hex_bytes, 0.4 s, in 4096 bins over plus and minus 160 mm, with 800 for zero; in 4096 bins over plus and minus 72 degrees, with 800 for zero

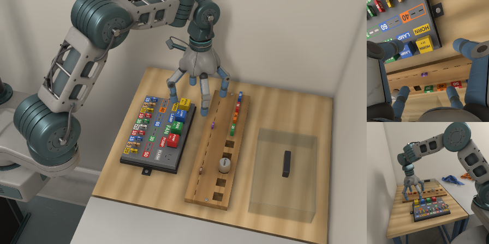R 49 937 923, -1 99 -14, 98 3 20, 120, tips 0 -68 157, 71 0 158, 0 70 158, -70 0 157. Base. Camera 1833, 1 75 66, 100 -1 0

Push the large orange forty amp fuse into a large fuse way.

72C98884D7B58224377BE8008C880174B80080180074B8018B3800801800800800
